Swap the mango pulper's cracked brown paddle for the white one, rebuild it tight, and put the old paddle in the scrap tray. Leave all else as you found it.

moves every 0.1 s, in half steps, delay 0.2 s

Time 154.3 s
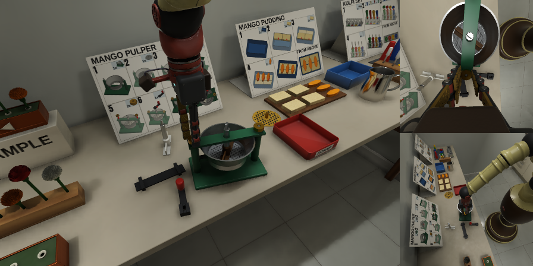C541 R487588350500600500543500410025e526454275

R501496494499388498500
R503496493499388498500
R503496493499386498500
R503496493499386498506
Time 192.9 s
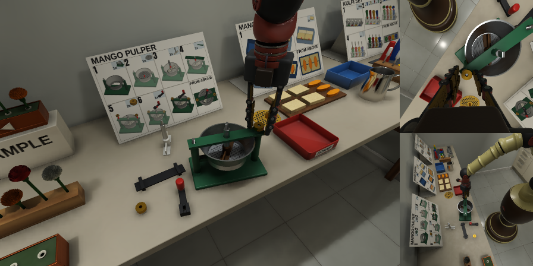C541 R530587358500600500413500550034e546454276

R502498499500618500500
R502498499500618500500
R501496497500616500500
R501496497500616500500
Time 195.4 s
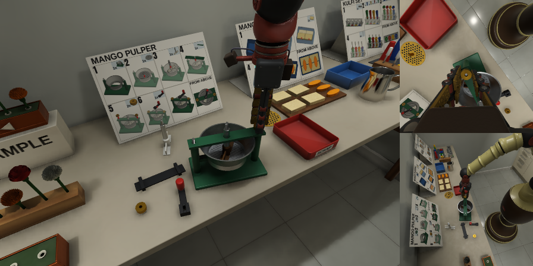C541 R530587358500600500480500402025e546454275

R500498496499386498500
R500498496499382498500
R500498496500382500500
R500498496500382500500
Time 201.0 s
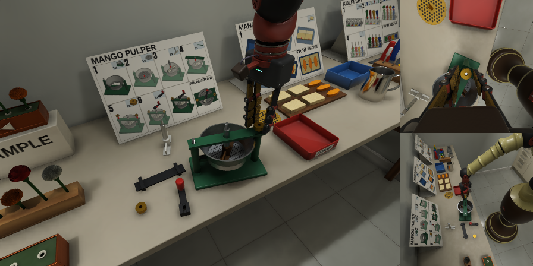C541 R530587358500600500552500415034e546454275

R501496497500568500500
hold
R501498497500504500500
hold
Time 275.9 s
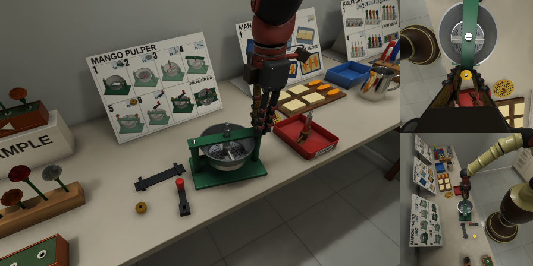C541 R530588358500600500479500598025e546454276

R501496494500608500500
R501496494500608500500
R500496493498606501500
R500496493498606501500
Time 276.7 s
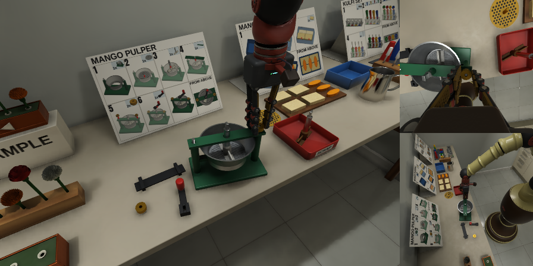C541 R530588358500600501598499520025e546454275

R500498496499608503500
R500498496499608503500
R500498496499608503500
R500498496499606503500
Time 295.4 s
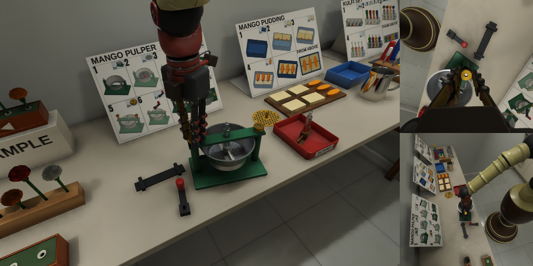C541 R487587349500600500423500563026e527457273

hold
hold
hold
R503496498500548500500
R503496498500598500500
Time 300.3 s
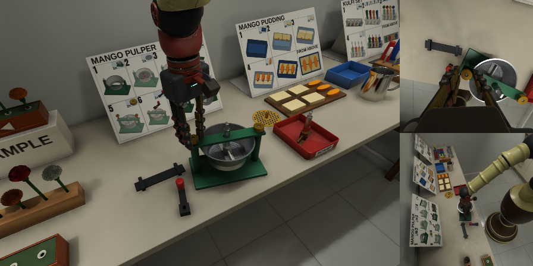C541 R487587349500600500568500573034e527457273

R502496499502382499500
R501496497500382500496
R503498498500382500500
R504496500500390500488
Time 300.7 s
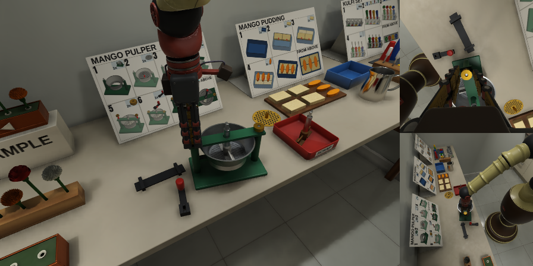C541 R487587349500600500487500599034e527457273

R503496498500432500500
R502496499501476502500
hold
R503496498500500500500
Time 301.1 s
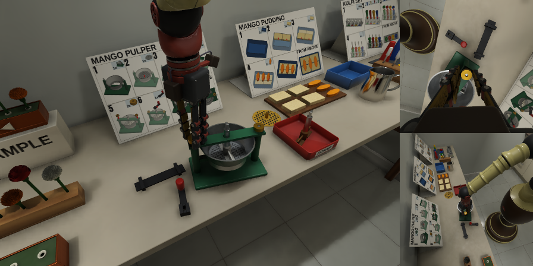C541 R487587349500600500424500565029e527457273

hold
R503496498500508500495
R503496498500550500500
R503496498500594500500
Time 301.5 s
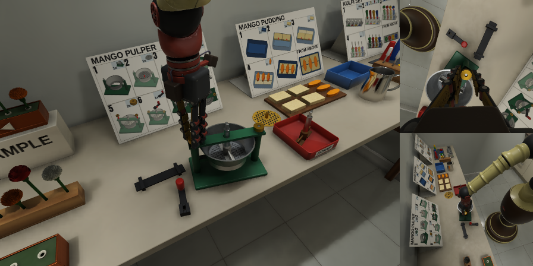C541 R487587349500600500422500563026e527457273

R503496498498614501500
R502498496498618501500
R502498496498618501500
R502498496498618501500
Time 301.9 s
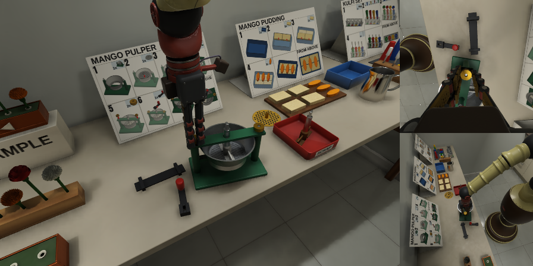C541 R487588350500600500470500595025e527457273

R502498496498618501500
R502498496498618501500
R501498494498618501500
R501498494498618501500
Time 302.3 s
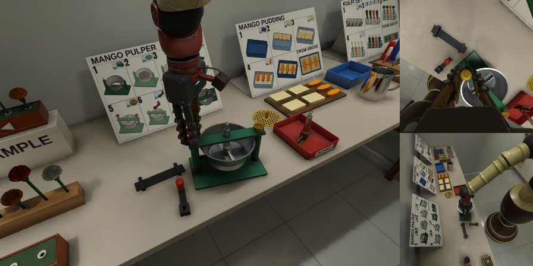C541 R487588350500600500555500584025e527457273

R501498494499618503500
R501498494499618503500
R500498496499618503500
R500498496499618503500
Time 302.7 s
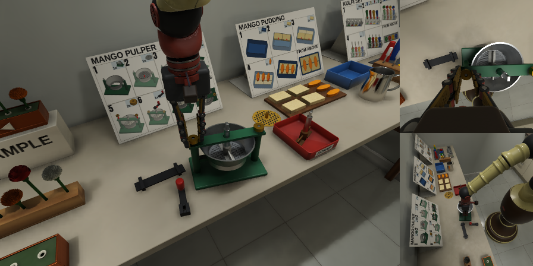C541 R487588350500600501599499510025e527457273

R500498496499618503500
R501498497499618503500
R499498498499618503500
R499498498499618503500
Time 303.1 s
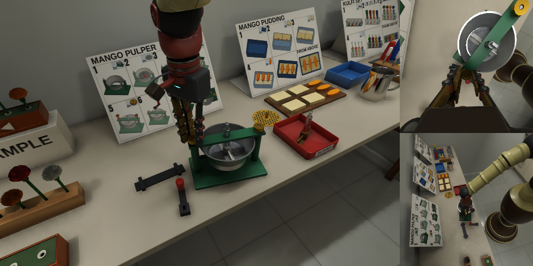C541 R487588349501600501571500429025e527457273

R499496498499618503500
R499496498499618503500
R499498498499618503500
R500496500498610501515
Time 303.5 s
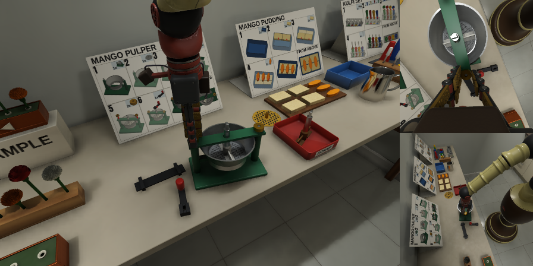C541 R487588349500600500490500401025e527457273

R502496499500570500508
hold
R502496499501504502500
hold
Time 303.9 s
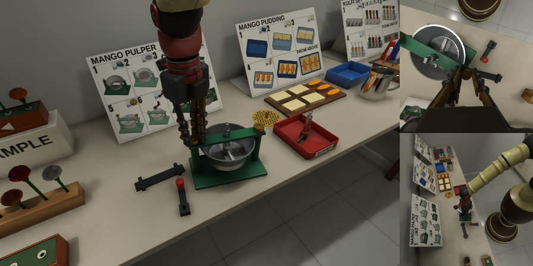C541 R487588349500600500425500433025e527457273

hold
hold
hold
R502498499500450500500
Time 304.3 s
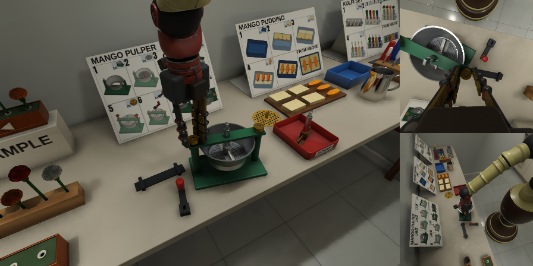C541 R487588349500600500424500435034e527457273

R502498499500400500500
R503496498500382500500
R503496498500382500500
R503496498500382500500
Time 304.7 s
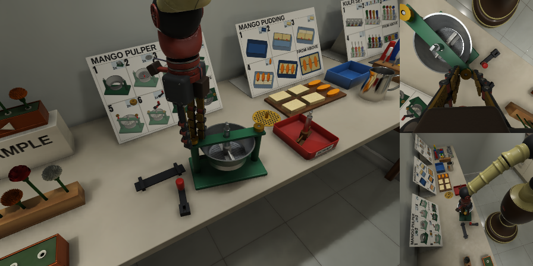C541 R487588349500600500462500407034e527457273

R502496499500382500500
R502496499500382500500
R503498498500382500500
R503498498503382501500
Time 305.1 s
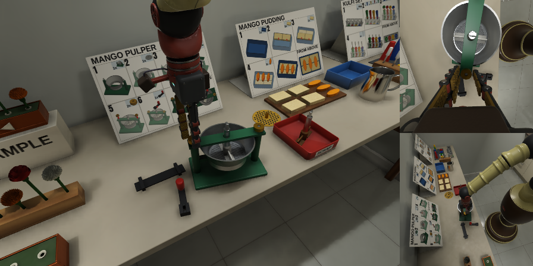C541 R487588349500600500548500412034e527457273

R504496500501382502500
R503496498500382500500
R502496499502384499500
R502496499502382499500
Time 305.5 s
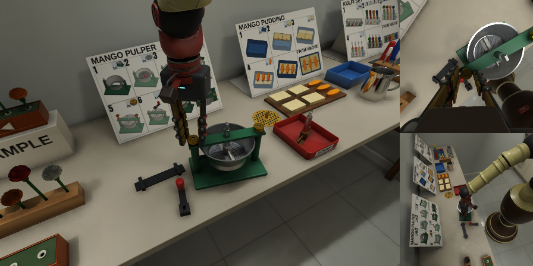C541 R487588349499600500598501482034e527457273

R502496499500382500500
R503498498500382500500
R504498500502382499500
R503496498502382499500
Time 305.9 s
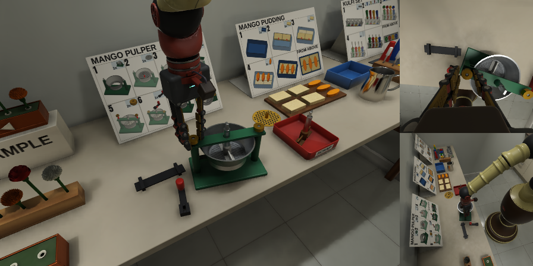C541 R487588349500600500576501565034e527457273

R502496499500382500500
R502496499500382500500
R502498499500382500496
R502496499502382499500
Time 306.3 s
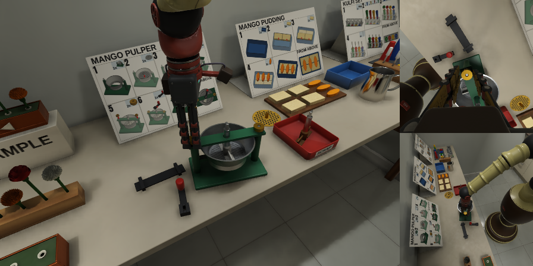C541 R487588349500600500497500600034e527457273

R503496498502390499480
R503496498500432500500
hold
R503496501501498502500
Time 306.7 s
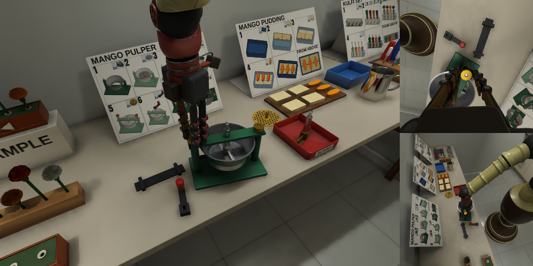C541 R487588349500600500425500566033e527457273

hold
R503496498500500500500
hold
hold
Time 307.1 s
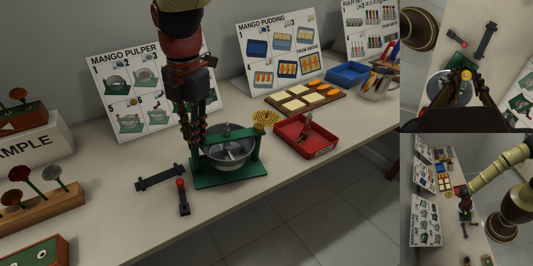C541 R487588349500600500423500563025e527457273

hold
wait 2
R503496498500544500500
R503496498500588500500
R503496498500604500500
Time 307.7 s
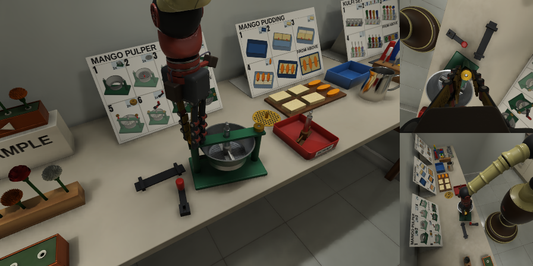C541 R487588349500600500422500563025e527457273

R503496498498604501500
R503496498498604501500
R503498498498604501500
R504498495498606501500
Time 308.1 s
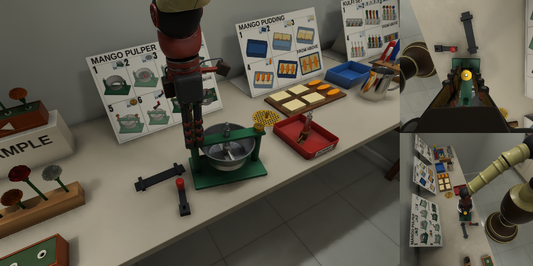C541 R487588350500600500482500598025e527457273

R504498495498606501500
R504498495498604501500
R502498496498604501500
R501498494498606501500
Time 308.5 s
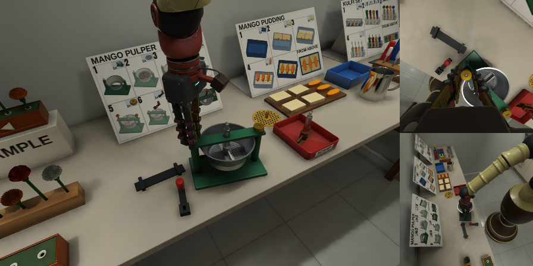C541 R487588350500600500557500582025e527457273

R501498494499606503500
R501498494499604503500
R501498494499604503500
R501498494499604503500
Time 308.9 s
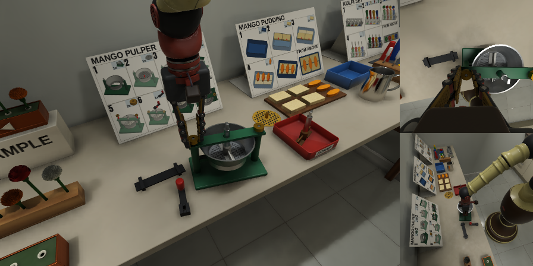C541 R487588350500600501599499517025e527457273

R500498496499604503500
R500498496499606503500
R500498496499600503500
R500498496499576503500
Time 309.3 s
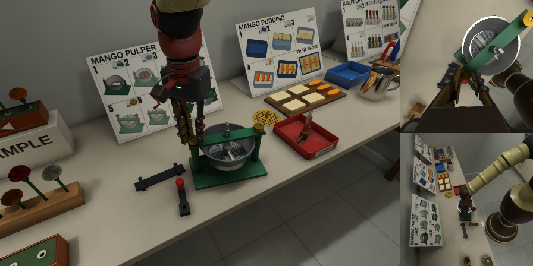C541 R487588350501600500582499443025e526457273

R500498496499550503500
R498498497499540503500
R498498497501536502500
R498498497501526502500
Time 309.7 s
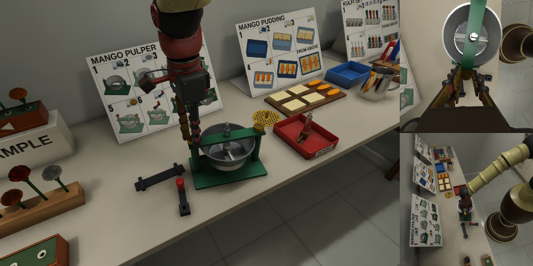C541 R487588350501600500538500407025e527457273

R499496498499518503500
R502496499500496500500
hold
hold
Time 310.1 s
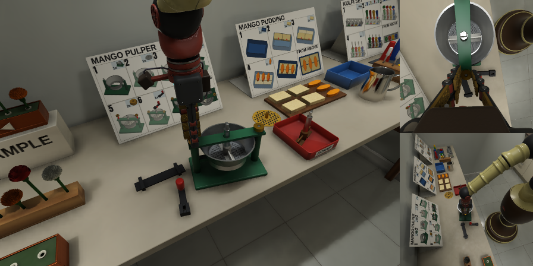C541 R487588349500600500519500402025e527457273

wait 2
R502496499500498500517
hold
R502494499
hold
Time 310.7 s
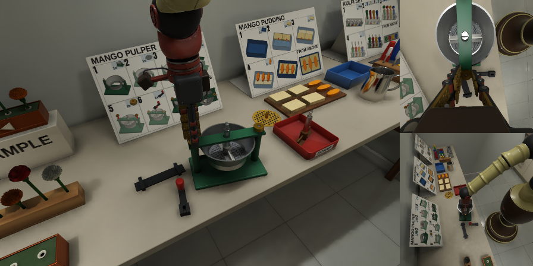C541 R487588349501600500523500403025e526457273

hold
hold
hold
hold
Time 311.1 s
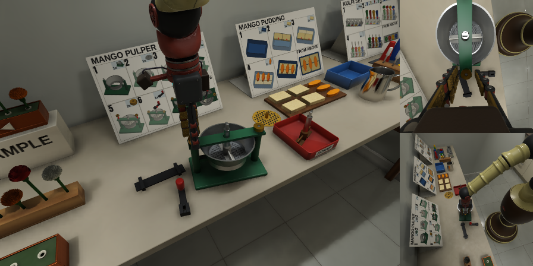C541 R487588349501600500523500403042e526457273

R503474498
R501450494501498502500
R497446480501484502500
R495462461500464500500
R488480446499442498500
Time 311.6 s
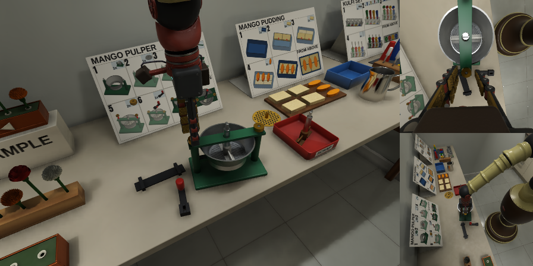C541 R487583349500600501524500403042e528455271

R484494437499422498500
R484510437498408501500
R488522442498402501500
R490550445498404501500
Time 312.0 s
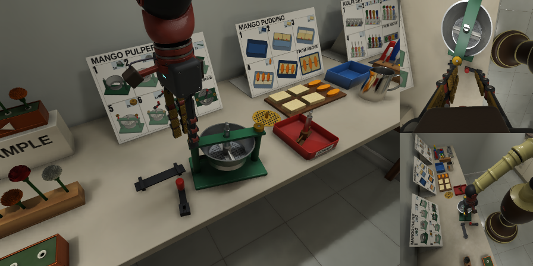C541 R484578339501600501561500421042e528450263

R490576450500410500500
R490590454500420500500
R490584461500432500500
R495566470500450500500
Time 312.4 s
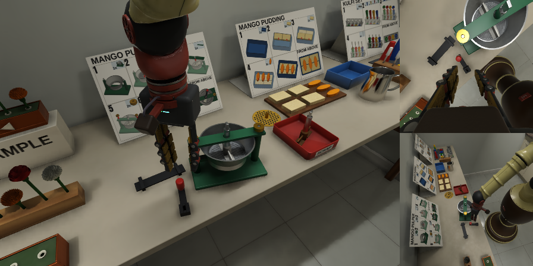C541 R481589327500600500598500480042e526451261

R499544479501468502500
R501518490499484503500
R503504493
hold
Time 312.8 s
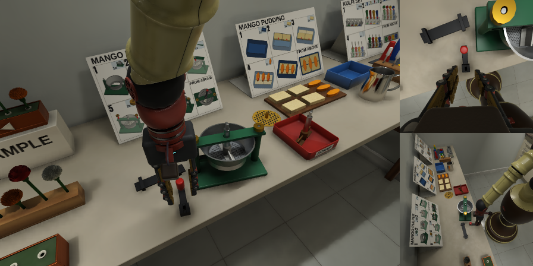C541 R479604321500600500598500519042e521456264

hold
R502518499
R502540499
R503554498
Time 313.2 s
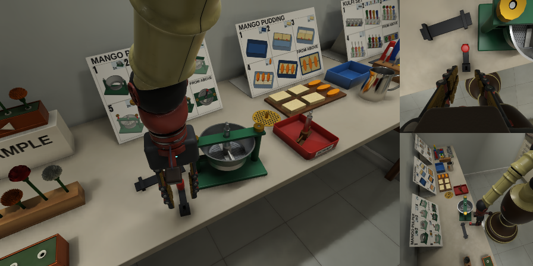C541 R479605320499600500598501522042e521457264

R503550501502500499500
R503536498
R502522496501500502475
R502508499
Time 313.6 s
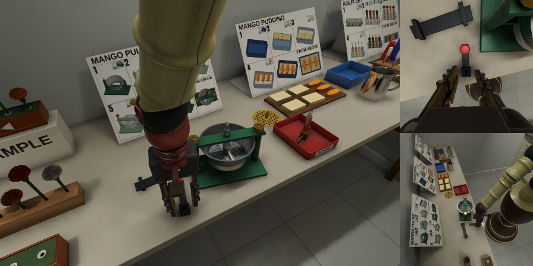C541 R479616320500600500598500521042e517463269

R503502501
R503498501
hold
hold
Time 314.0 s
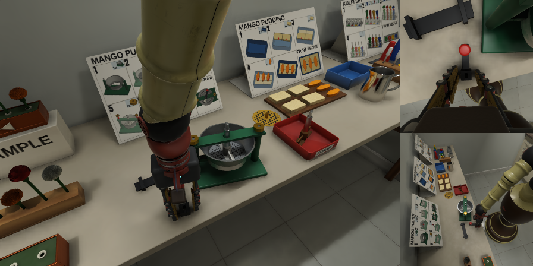C541 R479620320500600500598500521042e516465270

hold
hold
hold
R502474499
